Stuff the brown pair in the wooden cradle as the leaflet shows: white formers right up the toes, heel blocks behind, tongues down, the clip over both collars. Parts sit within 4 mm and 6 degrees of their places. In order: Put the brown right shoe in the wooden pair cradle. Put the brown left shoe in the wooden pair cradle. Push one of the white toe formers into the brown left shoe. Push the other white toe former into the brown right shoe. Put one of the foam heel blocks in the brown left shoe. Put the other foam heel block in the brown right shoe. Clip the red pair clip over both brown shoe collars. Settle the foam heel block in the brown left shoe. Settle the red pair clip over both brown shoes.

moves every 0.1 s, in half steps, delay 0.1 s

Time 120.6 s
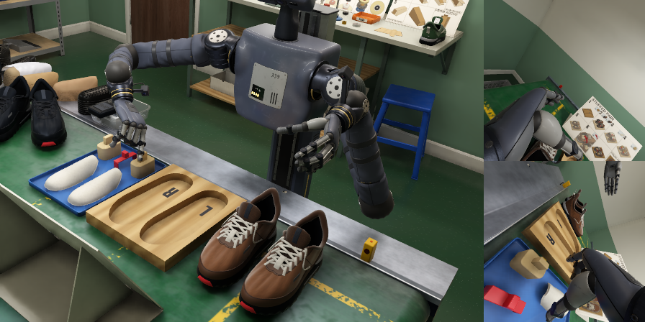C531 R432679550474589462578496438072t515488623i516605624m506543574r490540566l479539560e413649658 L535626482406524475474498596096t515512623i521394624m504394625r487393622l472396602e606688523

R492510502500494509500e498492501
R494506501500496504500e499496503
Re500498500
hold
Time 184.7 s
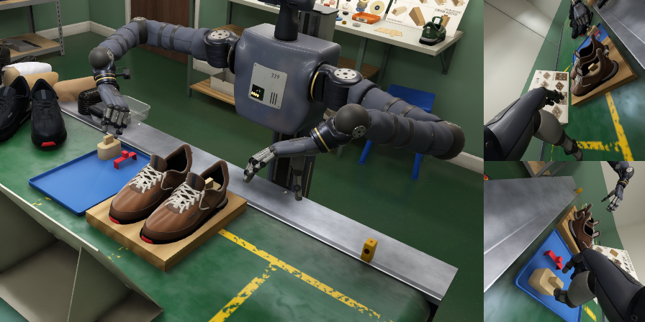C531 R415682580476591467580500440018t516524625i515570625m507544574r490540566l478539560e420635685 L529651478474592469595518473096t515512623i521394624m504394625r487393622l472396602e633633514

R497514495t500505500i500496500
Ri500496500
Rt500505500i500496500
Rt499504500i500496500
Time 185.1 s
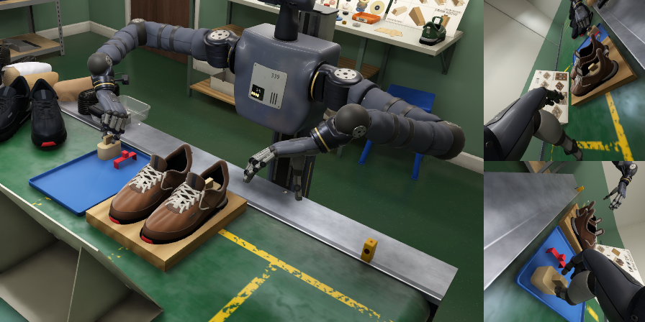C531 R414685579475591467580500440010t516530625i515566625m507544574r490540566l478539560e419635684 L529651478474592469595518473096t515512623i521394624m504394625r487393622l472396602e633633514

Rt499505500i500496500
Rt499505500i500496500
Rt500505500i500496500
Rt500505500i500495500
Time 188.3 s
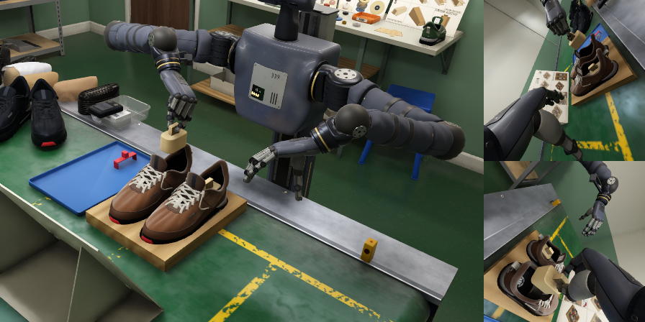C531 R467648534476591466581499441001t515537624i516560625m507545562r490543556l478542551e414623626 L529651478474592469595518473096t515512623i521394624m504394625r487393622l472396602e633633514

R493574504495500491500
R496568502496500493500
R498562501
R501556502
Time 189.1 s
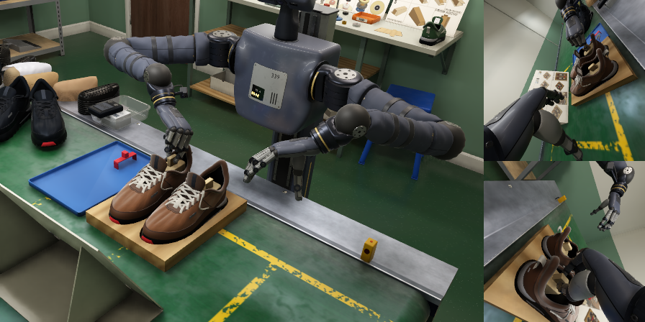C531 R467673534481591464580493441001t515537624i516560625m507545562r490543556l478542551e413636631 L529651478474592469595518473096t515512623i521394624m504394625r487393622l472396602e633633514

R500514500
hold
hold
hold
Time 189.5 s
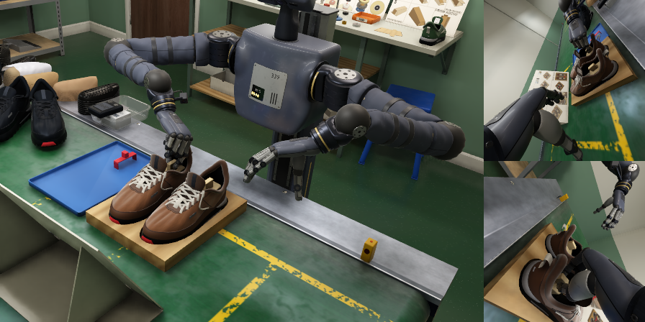C531 R467676534481591464580493441001t515537624i516560625m507545562r490543556l478542551e413637631 L529651478474592469595518473096t515512623i521394624m504394625r487393622l472396602e633633513

R498498501t501506499i501493498 L500498500
Rt500502499i500497499
Rt500499500i500501500
Rt500498500i500502500
Rt500497500i500503500
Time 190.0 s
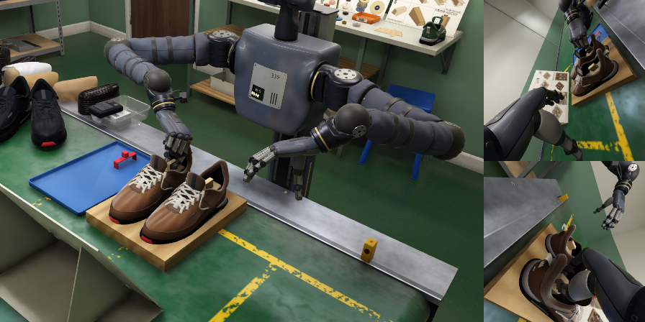C531 R466675534481591464580493441003t515535624i515561625m507545562r490543556l478542551e413637631 L529651478474592469595518473096t515512623i521394624m504394625r487393622l472396602e633633513

R500496500t500496500i499504500
R501476502t500488500i499511500m500500502r500499502l501498502
R502454504t501486500i500511500m500499507r500498506l501498506
R505434509t500489500m499499506r500498504l500499504
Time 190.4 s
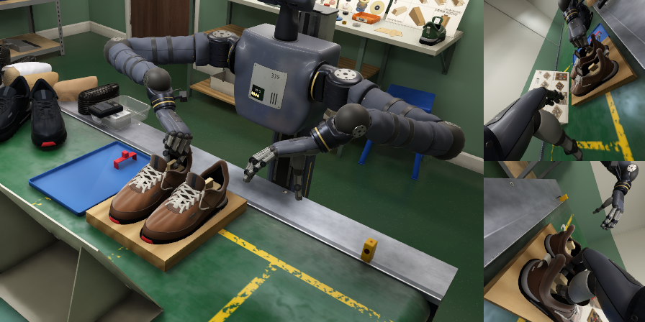C531 R466670534481591464580493441018t515525625i515571625m507545565r490542558l479540553e413635631 L529651478474592469595518473096t515512623i521394624m504394625r487393622l472396602e633633513

R506428515500502500500t500494500m499500506r500497504l500499503
R497446520500512500500m499500506r500498504l500500502
R488470520502524499500
R483486519501532497500
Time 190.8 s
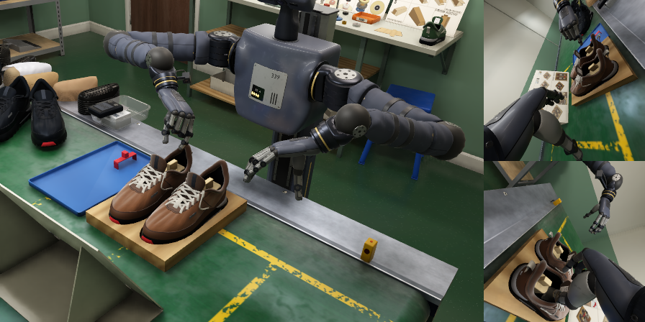C531 R466660538479591465576493436025t515519625i515574625m506544572r490539563l478539557e412629633 L529651478474592469595518473096t515512623i521394624m504394625r487393622l472396602e633633513

R479494516501534497500r500501502l500500502
R479498516504536498500m500500501
R477500517504536498500e500482512
R476502518502536499500l501500501e499484514
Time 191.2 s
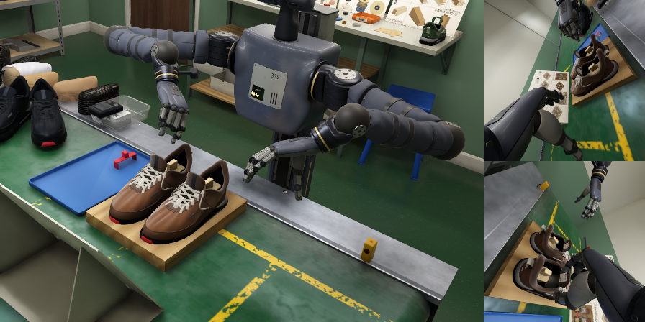C531 R462658542473592473557493418026t515519625i515575625m506544574r490540565l478539559e412626636 L529651478474592469595518473096t515512623i521394624m504394625r487393622l472396602e633633513

R475502521502538499500e499494510
R475502521503538496500e502496504
R476500518503536496500 L495502503
R476500518504536498500 L466504516496504497500e479498482
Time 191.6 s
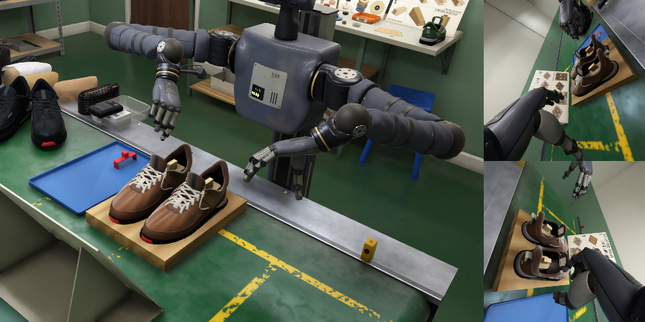C531 R456659546468593482532493405026t515519625i515575625m506544574r490540566l479539559e412625638 L529651478474592469595518474096t515512623i521394624m504394625r487393622l472396602e633633513

R476500518504536498500 L433506532495510496500e452498467
R473502517502536499500 L416508539497512495500e439500458
R473504517502536499500 L416508539497512495500
R476504515504536498500 L418506538495512496500
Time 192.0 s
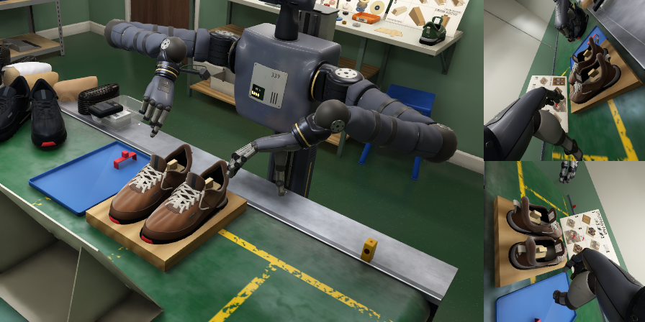C531 R450659551467594493505494400026t515519625i515575625m506544574r490540566l479539559e412624638 L515653485475592469593514467096t515512623i521394624m504394625r487393622l472396602e621633505

R478502514504536498500 L419506540495512496500
R478504514504536498500 L419506540495512496500
R479508516504538498500 L419506540495512496500
R479510516504538498500 L418508538495510496500
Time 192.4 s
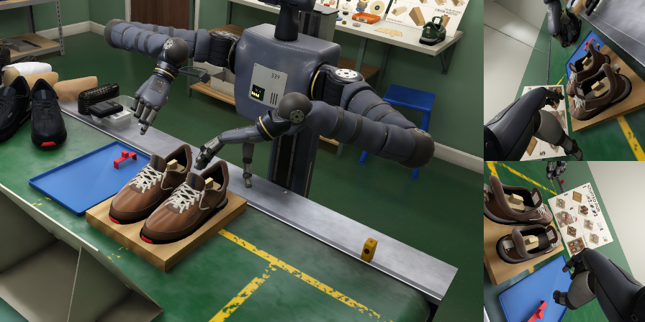C531 R445660554468595504478497403026t515519625i515575625m506544574r490540566l479539559e412623636 L497654493475592468590510458096t515512623i521394624m504394625r487393622l472396602e603633499

R475514516502536499500 L418508538495510496500
R463530525502532499500e498506513 L419508540495512496500e417490486
R451550536504528498500 L419506540496512497500
R452566538502528499500 L417506541496512497500
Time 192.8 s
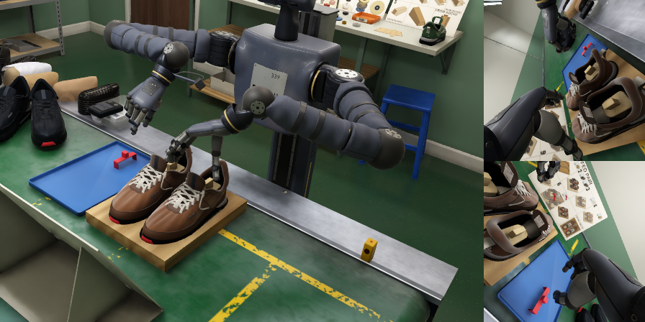C531 R439665559472595513453499412026t515519625i515575625m506544574r490540566l479539559e412625638 L480656501476591467587505450096t515512623i521394624m504394625r487393622l472396602e585632496

R460570531502526499500 L423506538495512496500
R477544517502516499500 L452504521
R491514505
hold
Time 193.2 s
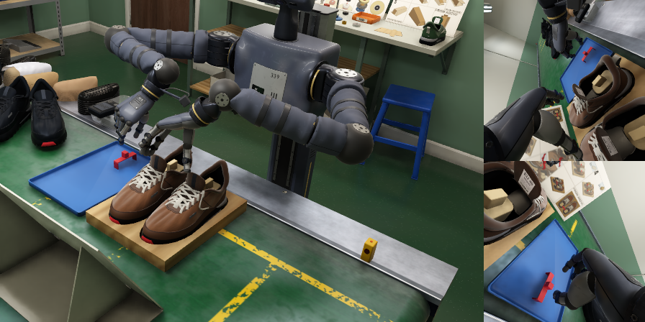C531 R431677565475595519440500420026t515519625i515575625m506544574r490540566l479539559e411630642 L466657507477591467583501445096t515512623i521394624m504394625r487393622l472396602e573631497

R504498500 L504498500
hold
hold
L499500503
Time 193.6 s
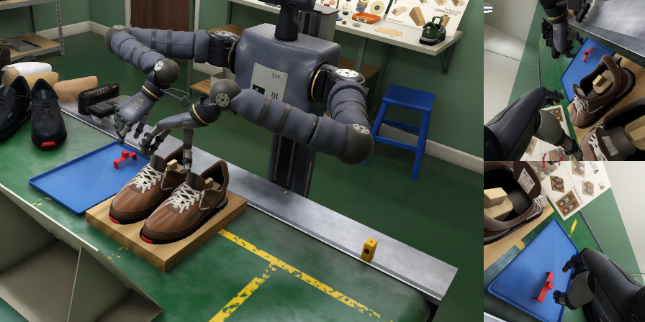C531 R432677565475595519440500420026t515519625i515575625m506544574r490540566l479539559e411630642 L467657507476591467583502445096t515512623i521394624m504394625r487393622l472396602e573631497

R500500500 L499500503
hold
hold
hold
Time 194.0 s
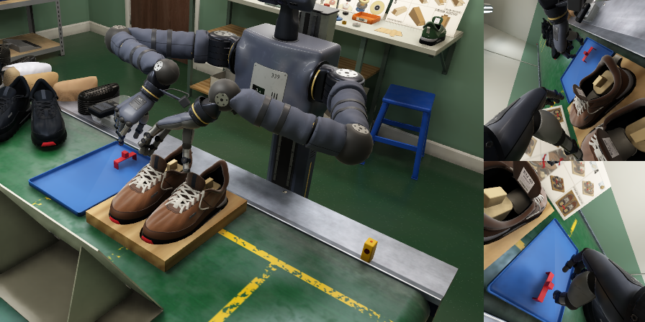C531 R432677565475595519441500420026t515519625i515575625m506544574r490540566l479539559e411630642 L466657508476591467583502445096t515512623i521394624m504394625r487393622l472396602e573632497

hold
hold
hold
R494522506t500505500i499496500 L501520502
R489544508t500506500i499495500 L505540504
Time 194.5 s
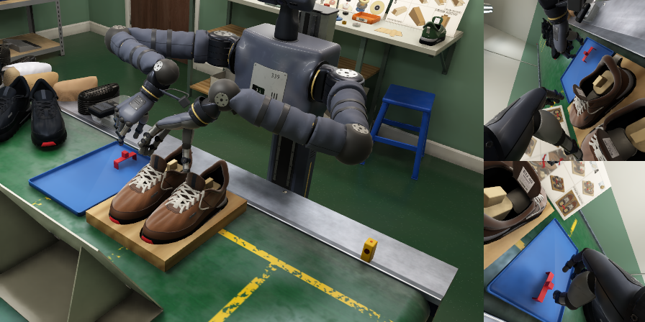C531 R431678565475595519440500420025t515519625i515574625m506544574r490540566l479539559e411631643 L467658508476591467583502445096t515512623i521394624m504394625r487393622l472396602e573632497

R487550509i500495500 L507542508
R488544507t500505500i500494500 L508530511
R490536508t500505500i500494500e500508512 L515518519e513500500
R492530507t500505500i500494500 L519506522
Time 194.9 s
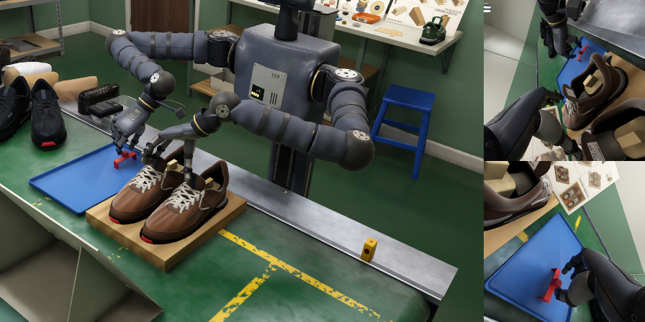C531 R429688567475595519441500420014t515526625i515567626m506544574r490540566l479539559e411635646 L469666510476591467583502445096t515512623i521394624m504394625r487393622l472396602e575635497

Rt500505500i500494500 L517498523
Rt500505500i500494500 L516500521
R500500500t500505500i500494500 L513502516
Rt500505500i501494500 L509504513
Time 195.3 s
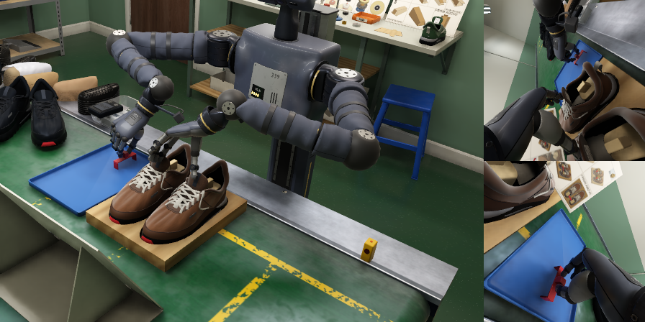C531 R428690567475595519441500420005t515532625i515560626m506544574r490540566l479539559e411636646 L472666515476591467583502445096t515512623i521394624m504394625r487393622l472396602e578635496

Rt500505500i501494500 L505510509
Rt501503499i501496499 L503514505
Rt501507497i501492496m500500498r500500498l500500498 L501512502
Rt501509497i501490496m500500497r500500497 L500502500
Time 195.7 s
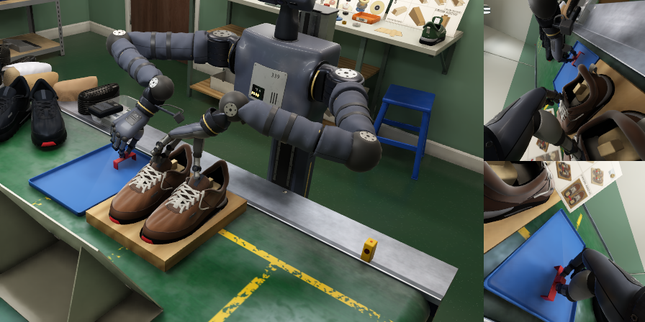C531 R428690567475595519441500420003t515533625i516558626m506544574r490540565l479539559e411636646 L473668516476591467583502445096t514512623i521394624m504394625r487393622l472396602e579636496

Rt501511497l501500497 L497478495
R500494500m500500497r500500497 L495452491t501500500
R500472500m500500497r500500497l501500498 L503444485
R502448499t501509497i502490497m500500497l500500498 L520452478
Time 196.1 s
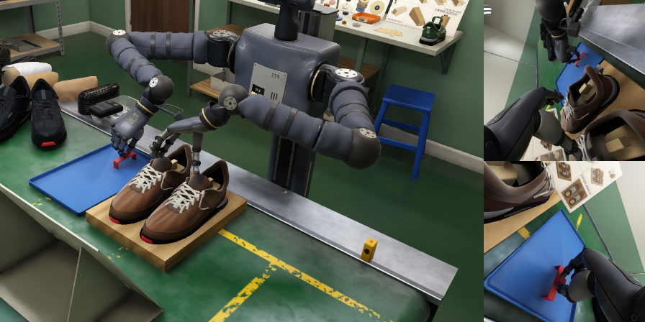C531 R428688567475595519441500420002t515534624i516558626m506544570r490540562l479539556e411635647 L472660514476591467583502445096t515512623i521394624m504394625r487393622l472396602e578633496

R507440496500496500500m500500497r500500497l500500498 L549466464
R513442491500490500500 L573482453
R522448486500480500500m500500497r500501497l500501498 L581492449e584500504
R526454481500470500500 L583492448e584500509
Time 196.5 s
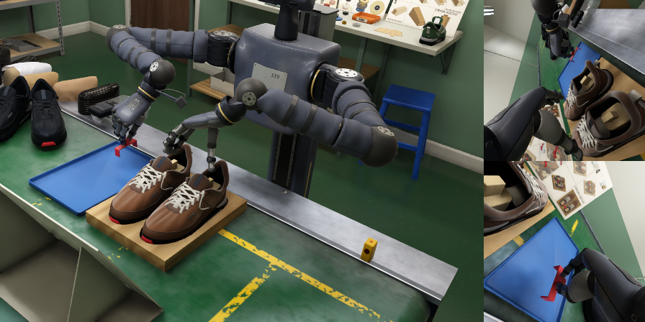C531 R431676566474595517447500415003t515534624i516558626m506544567r491540559l479540554e411630646 L486655505476591467583502445096t515512623i521394624m504394625r487393622l472396602e592632497

R530458479500464500500m500500497l500501498 L584492449e582500512
R533462477500462500500 L584494449
R534460475500462500500m500500497r499501499l500501499 L583492448
R532460476500464500500 L585494447
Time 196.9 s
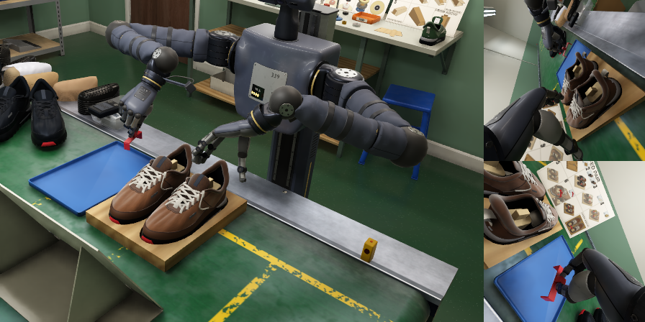C531 R437667560470595509473500404003t515534624i516558626m506544564r490541557l479541552e411626645 L504653494475591467583502445096t515512623i521394624m504394625r487393622l472396602e609632501

R532460476500464500500 L585494447
R533462477499462498500m500501500r500501499l500501499e503480494 L583492448
R534464475499462498500 L583492448
R534470475500464500500 L577494453
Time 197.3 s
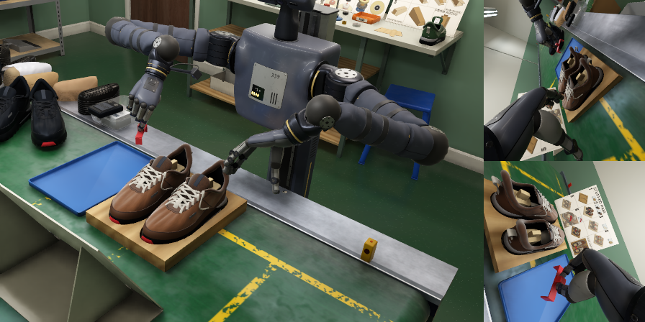C531 R445658554469595500500500400003t515534624i516558626m506545563r490542556l478542551e412623643 L523652482475591467583502445096t515512623i521394624m504394625r487393622l472396602e623633507

R539478472500464500500 L548496471
R542482468499464498500 L517498489
R544490464499462498500
R548498462500462500500
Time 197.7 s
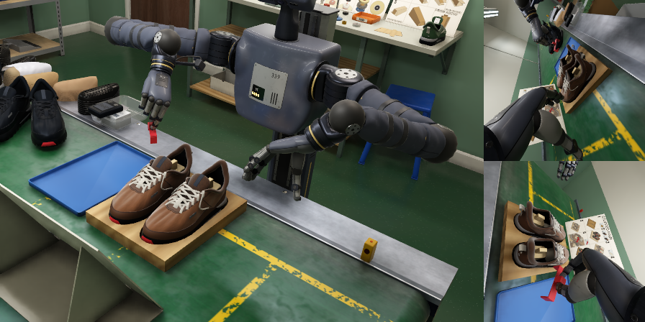C531 R454654547470595492528500404003t515534624i516558626m506545563r490542556l478542551e412622637 L529651478476591467583502445096t515512623i521394624m504394625r487393622l472396602e626633509

R551502461500464500500
R553504460499464498500e508502457
R553506460499464498500
R551506461500464500500
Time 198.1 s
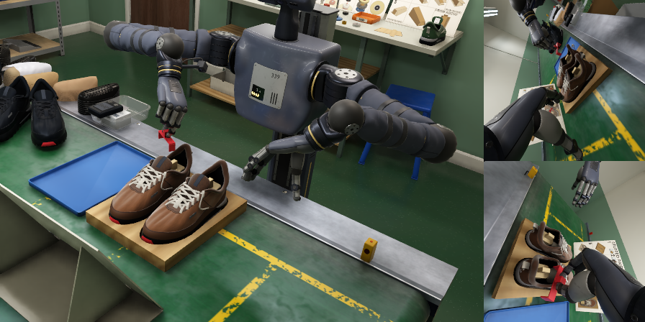C531 R465655538474595484553500415003t515534624i516558626m506545563r490542556l478542551e414622626 L529651478476591467583502445096t515512623i521394624m504394625r487393622l472396602e626633508

R551504461500462500500
R551504461499462498500
R551506461497464499500
R548506462498466501500
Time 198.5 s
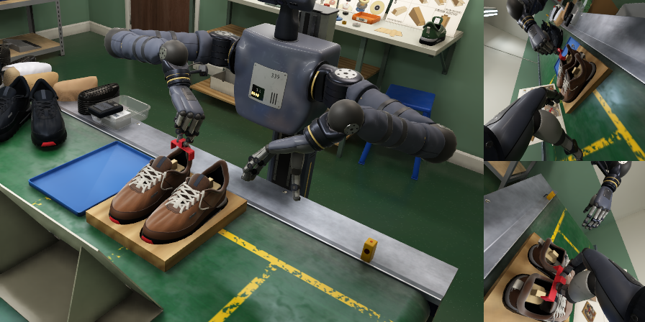C531 R477657529479595477575500433003t515534624i516558626m506545563r490542556l478542551e418625615 L529651478476591467583502445096t515512623i521394624m504394625r487393622l472396602e626633508

R530502477500478500500
hold
hold
hold
